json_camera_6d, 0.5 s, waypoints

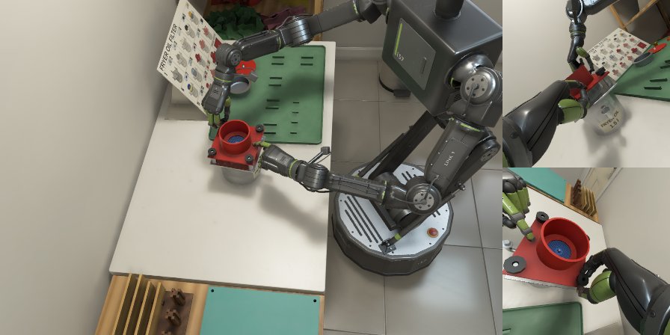R -95 -155 1537, 10 56 82, -54 72 -43, 24, tips 15 26 125, 24 65 126, 6 66 125, -10 40 66, -21 40 60. L 48 -21 1490, -38 19 91, 70 70 15, 0, tips 33 -78 95, 29 -110 121, 5 -40 64, -10 -38 58, -22 -37 55. Base. Camera 2087, -9 -57 -82
{"right": {"position": [-0.095, -0.155, 1.537], "rotation": [0.836, 0.402, -0.374, -0.540, 0.723, -0.430], "gripper": 0.024, "thumb": [0.015, 0.026, 0.125], "index": [0.024, 0.065, 0.126], "middle": [0.006, 0.066, 0.125], "ring": [-0.010, 0.040, 0.066], "little": [-0.021, 0.040, 0.060]}, "left": {"position": [0.048, -0.021, 1.490], "rotation": [0.609, -0.686, 0.399, 0.696, 0.703, 0.146], "gripper": 0.000, "thumb": [0.033, -0.078, 0.095], "index": [0.029, -0.110, 0.121], "middle": [0.005, -0.040, 0.064], "ring": [-0.010, -0.038, 0.058], "little": [-0.022, -0.037, 0.055]}, "base": [0.000, 0.000, 0.000]}

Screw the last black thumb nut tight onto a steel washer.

{"right": {"position": [-0.093, -0.155, 1.537], "rotation": [-0.042, 0.824, -0.565, -0.995, 0.019, 0.103], "gripper": 0.004, "thumb": [0.017, 0.043, 0.120], "index": [0.023, 0.056, 0.122], "middle": [0.006, 0.056, 0.122], "ring": [-0.010, 0.040, 0.061], "little": [-0.021, 0.040, 0.056]}, "left": {"position": [0.049, -0.017, 1.493], "rotation": [0.608, -0.686, 0.399, 0.704, 0.698, 0.128], "gripper": 0.000, "thumb": [0.033, -0.079, 0.095], "index": [0.028, -0.101, 0.124], "middle": [0.005, -0.040, 0.064], "ring": [-0.010, -0.038, 0.058], "little": [-0.022, -0.038, 0.055]}, "base": [0.000, 0.000, 0.000]}
